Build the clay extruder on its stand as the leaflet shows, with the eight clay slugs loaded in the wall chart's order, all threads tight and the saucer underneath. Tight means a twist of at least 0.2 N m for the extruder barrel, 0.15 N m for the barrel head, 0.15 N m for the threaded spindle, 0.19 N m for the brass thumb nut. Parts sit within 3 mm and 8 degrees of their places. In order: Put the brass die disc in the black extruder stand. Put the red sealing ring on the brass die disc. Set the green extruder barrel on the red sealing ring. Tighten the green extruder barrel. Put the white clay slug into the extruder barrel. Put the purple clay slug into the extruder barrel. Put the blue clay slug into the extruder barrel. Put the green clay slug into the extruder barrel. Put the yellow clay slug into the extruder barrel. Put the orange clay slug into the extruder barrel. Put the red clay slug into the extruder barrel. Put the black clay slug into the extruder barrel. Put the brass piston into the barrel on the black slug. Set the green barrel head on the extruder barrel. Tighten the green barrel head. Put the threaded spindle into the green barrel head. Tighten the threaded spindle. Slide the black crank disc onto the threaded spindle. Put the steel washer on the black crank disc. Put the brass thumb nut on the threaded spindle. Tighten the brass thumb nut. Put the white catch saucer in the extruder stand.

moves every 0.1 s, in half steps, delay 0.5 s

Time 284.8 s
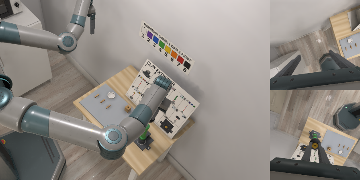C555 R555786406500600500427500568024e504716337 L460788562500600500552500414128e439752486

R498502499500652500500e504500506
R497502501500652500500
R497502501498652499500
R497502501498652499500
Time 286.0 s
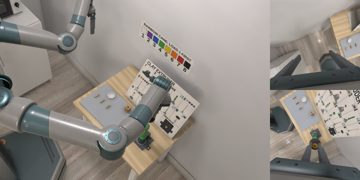C555 R555787406500600500600500497024e504716337 L460788562500600500552500414128e439752486

R497498501
hold
hold
hold
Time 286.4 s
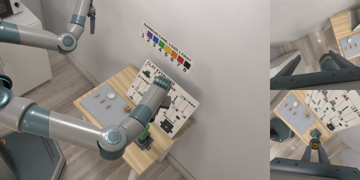C555 R555787406500600500599500486024e504716337 L460788562500600500552500414128e439752486

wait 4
R497498501500500500510
R497498501500500500509
hold
hold
R496496500500490500500
R496498500500450500500
R496498500500406500500
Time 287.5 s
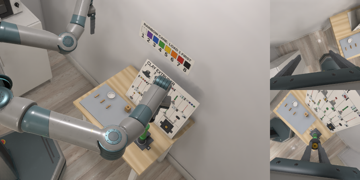C555 R555787406500600500599500486034e504716337 L460788562500600500552500414128e439752486

R496500500500370500500
R497498501500356500500
R497496501500350500500
R497496501501348498500
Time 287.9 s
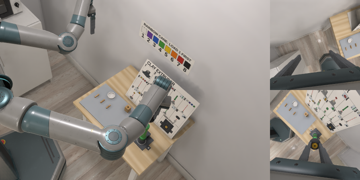C555 R555787406500600500599500487033e504716337 L460788562500600500552500414128e439752486

R496496500501348498500e504496506
R496496500501348498500
R497496501500348500500
R497496501500348500500
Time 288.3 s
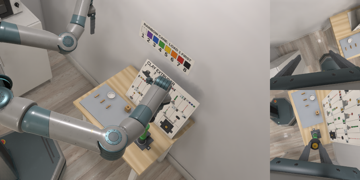C555 R555787406499600500585500553033e504717337 L460788562500600500552500414128e439752486

R497498501500348500500
R497498501500348500500
R496498500500348500500
R496496500500348500500e503500508
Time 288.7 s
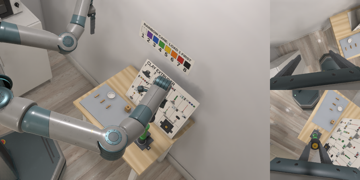C555 R555787406500600500518500598033e504717337 L460788562500600500552500414128e439752486

R496496500500348500500
R497496501500348500500
R497498501500350500500
R497498501500350500500
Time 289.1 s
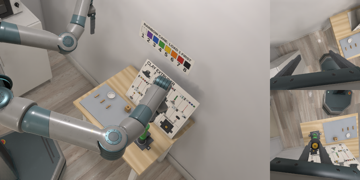C555 R555787406500600500439500580033e504717337 L460788562500600500552500414128e439752486

R497498501500348500500e502496505
R497496501500348500500
R497496501500348500500
R497496501500348500500
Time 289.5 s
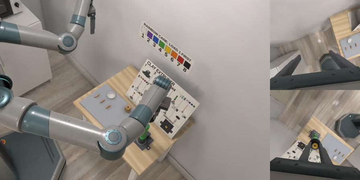C555 R555787406500600500400500509033e504717337 L460788562500600500552500414128e439752486

R496498500500348500500
R496498500500348500500
R496498500500354500500
R497496501500390500500
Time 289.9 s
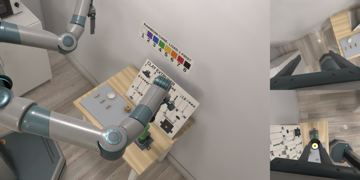C555 R555787406500600500426500433033e504716337 L460788562500600500552500414128e439752486

R497496501500436500485
hold
R497498501498492499500
hold
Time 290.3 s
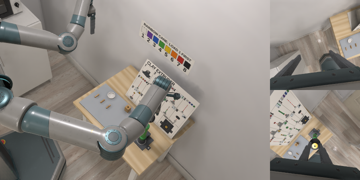C555 R555787406500600500500500400033e504717336 L460788562500600500552500414128e439752486

R497498501500504500493
R498498499500540500504
R496498498500584500500e502498505
R496498500500620500500
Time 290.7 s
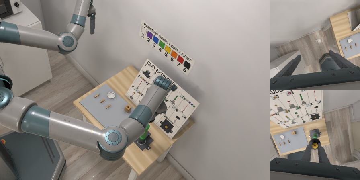C555 R555787406500600500537500407024e504717337 L460788562500600500552500414128e439752486

R496498500498638499500
R497498501500644500500
R497498501500646500500
R497498501500648500500e503498508
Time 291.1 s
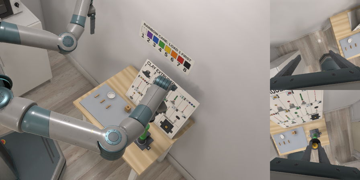C555 R555787406500600500533500406024e504717337 L460788562500600500552500414128e439752486

R497498501500648500500
R497498501498648499500
R496498500500648500500
R496498500500648500500
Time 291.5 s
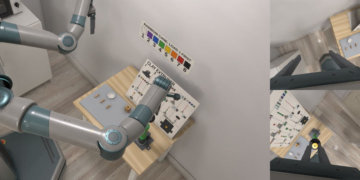C555 R555787406500600500466500406024e504717337 L460788562500600500552500414128e439752486

R496498500500648500500
R497498501500646500500
R497498501498646499500e503498511
R497498501498646499500
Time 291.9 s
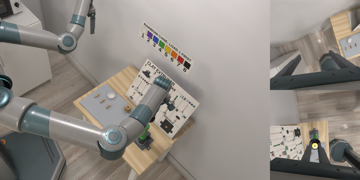C555 R555787406500600500408500460024e504717337 L460788562500600500552500414128e439752486

R497498501500648500500
R498498499500648500500
R496498498500648500500
R496498500498648499500
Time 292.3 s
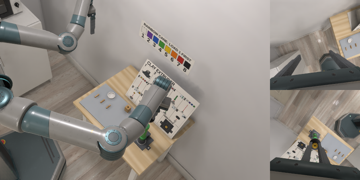C555 R555787406500600500412500547024e504717337 L460788562500600500552500414128e439752486

R496498500498648499500e503498508
R497498501498648499500
R497498501500646500500
R497498501500646500500
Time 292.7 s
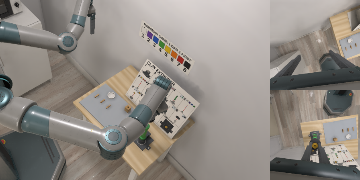C555 R555787406500600500464500593024e504717337 L460788562500600500552500414128e439752486

R497498501500648500500
R497498501500648500500
R497498501498642499500e503500511
R497498501498606499500
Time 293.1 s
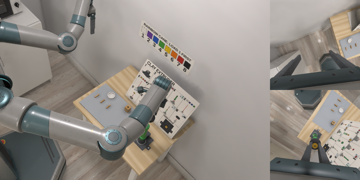C555 R555787406500600500551500586024e504717337 L460788562500600500552500414128e439752486

R496498500500564500500
hold
hold
R497498501500502500500
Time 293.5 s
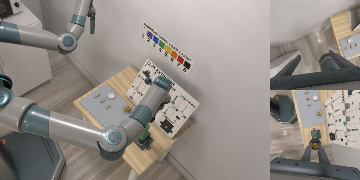C555 R555787406500600500597500523024e504717337 L460788562500600500552500414128e439752486

hold
R497498501500500500510
R497498501500500500509
hold
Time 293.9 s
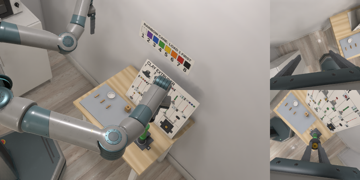C555 R555787406500600500599500487024e504717337 L460788562500600500552500414128e439752486

hold
R496498500500478500500
R496496500500436500500
R496498500500392500500
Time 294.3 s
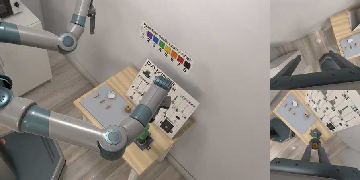C555 R555787406500600500599500486035e504717337 L460788562500600500552500414128e439752486

R497496501500364500500
R497498501500354500500e503496508
R497496501501350498500
R497496501501348498500
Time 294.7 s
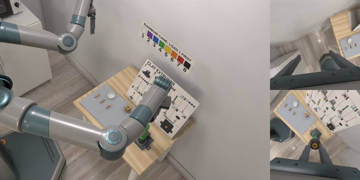C555 R555787406500600500600500491033e504717337 L460788562500600500552500414128e439752486

R496496500501348498500
R496498500500348500500
R496498500500348500500
R497498501500348500500
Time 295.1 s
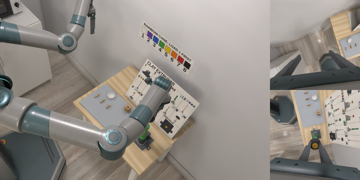C555 R555787406499600500582501558033e504717337 L460788562500600500552500414128e439752486

R497498501500348500500
R497498501500348500500e503496508
R497496501500348500500
R497496501500348500500
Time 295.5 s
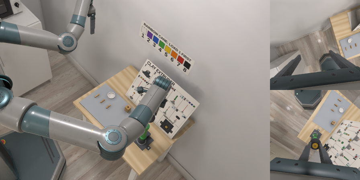C555 R555787406500600500523500597033e504717337 L460788562500600500552500414128e439752486

R497496501500348500500
R497498501500350500500
R497498501500350500500
R496498500500348500500
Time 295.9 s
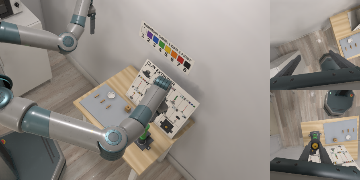C555 R555787406500600500443500582033e504717337 L460788562500600500552500414128e439752486

R496496500500348500500
R496496500500348500500e502498505
R497496501500348500500
R497496501500348500500
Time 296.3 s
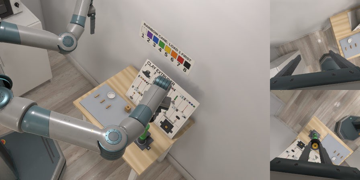C555 R555787406500600500400500503033e504717337 L460788562500600500552500414128e439752486

R497498501500348500500
R497498501500348500500
R497498501500362500500
R497496501500404500500
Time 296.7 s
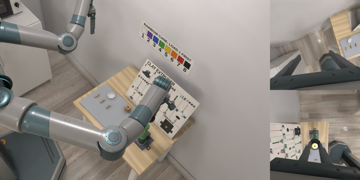C555 R555787406500600500430500429033e504717336 L460788562500600500552500414128e439752486

R496496500500448500485
hold
R496498500
hold
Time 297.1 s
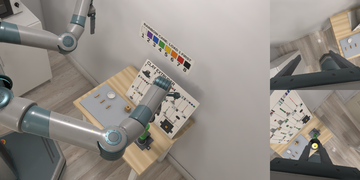C555 R555787406500600500495500400033e504717336 L460788562500600500552500414128e439752486

R497498501498514499500
R497498501498554499493e503494511
R497498501498598499504
R496498500500632500500
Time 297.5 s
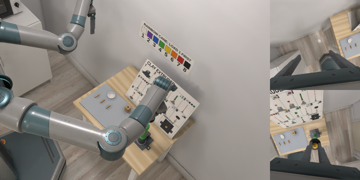C555 R555787406500600501537501407024e504717336 L460788562500600500552500414128e439752486

R496498500500646500500
R496498500500650500500
R497498501500650500500
R497498501500652500500
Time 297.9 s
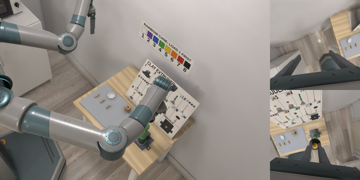C555 R555787406500600500524500403024e504717337 L460788562500600500552500414128e439752486

R497498501500652500500e503498508
R496498500500652500500
R496498500500652500500
R497498501500652500500
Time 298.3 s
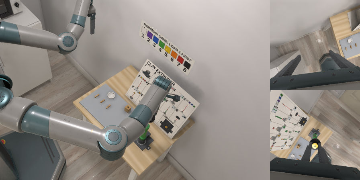C555 R555787406500600500448500414024e504717337 L460788562500600500552500414128e439752486

R497498501500652500500
R497498501500652500500
R497498501498652499500
R497498501498652499500e503498508
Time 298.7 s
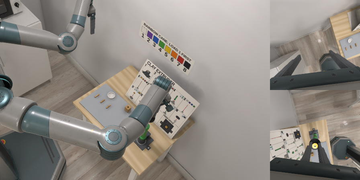C555 R555787406500600500402500480024e504717337 L460788562500600500552500414128e439752486

R497498501498652499500
R497498501500652500500
R498498499500652500500
R498498499501652498500
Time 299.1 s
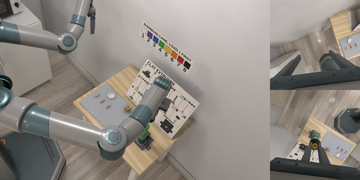C555 R555787406500600500419500559024e504717337 L460788562500600500552500414128e439752486

R498498499498652499500
R497498501498652499500e503498511
R497498501498652499500
R497498501498652499500
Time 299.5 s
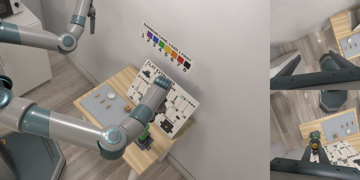C555 R555787406500600500479500598024e504717337 L460788562500600500552500414128e439753486

R496498498500652500500
R496498498500644500500
R496498498500606500500
hold
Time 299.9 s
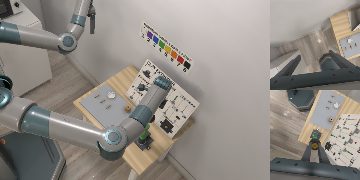C555 R555787406500600500566500575024e504717337 L460788562500600500552500414128e439752486

hold
hold
hold
hold
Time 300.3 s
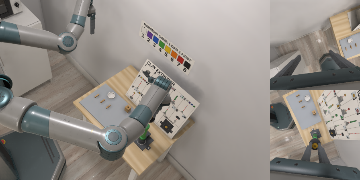C555 R555787406500600500600500504024e504717337 L460788562500600500552500414128e439752486

R497498501498500499510
R497498501498500499509
hold
R497498501500500500500
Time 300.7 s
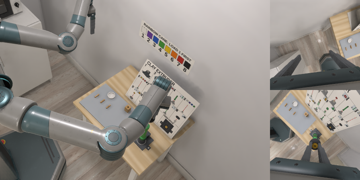C555 R555787406500600500599500486024e504717336 L460788562500600500552500414128e439752486

R497498501500474500500
R496498500500430500500
R496496500500388500500e502496505
R496496500500364500500
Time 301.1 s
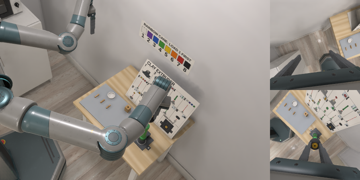C555 R555787406500600500599500486033e504717337 L460788562500600500552500414128e439752486

R497496501500354500500
R497496501500350500500
R496496503500348500500
R497498501500348500500
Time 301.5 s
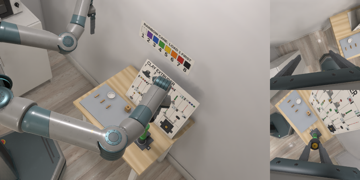C555 R555787406500600500600500505033e504718337 L460788562500600500552500414128e439752486

R497498501500348500500
R497498501500348500500e503498508
R496498500500348500500
R496496500500348500500
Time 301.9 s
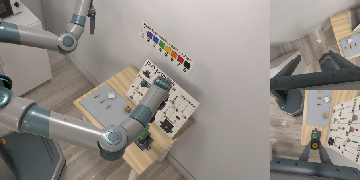C555 R555787406500600500558500581033e504717337 L460788562500600500552500414128e439752486

R496496500500348500500
R497496501500348500500
R497498501500348500500
R497498501500348500500
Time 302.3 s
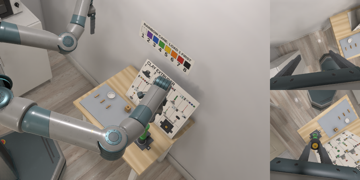C555 R555787406500600500479500598033e504717337 L460788562500600500552500414128e439752486

R497498501500348500500e503498508
R497496501500348500500
R497496501500348500500
R496496500500348500500
